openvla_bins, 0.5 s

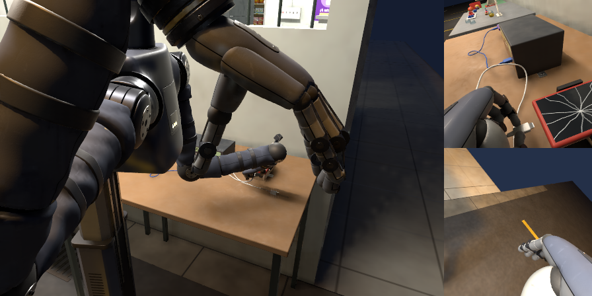R 38 17 296, -2 91 41, 100 4 -5, 96, tips 15 -12 123, 21 106 124, 4 106 125, -13 107 122, -28 104 102. L 133 119 1283, 15 67 73, 92 18 -35, 2, tips 18 -34 107, 18 -56 109, 7 -45 63, -10 -43 56, -22 -42 51. Base. Camera 675, 2 -91 -41

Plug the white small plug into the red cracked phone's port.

128 128 128 128 128 128 255 128 128 128 128 128 128 128 128 128 128 128 128 128 128 128 131 125 136 128 126 127 0 128 128 128 128 128 128 128 128 128 128 128 128 128 128 128 128 128 128
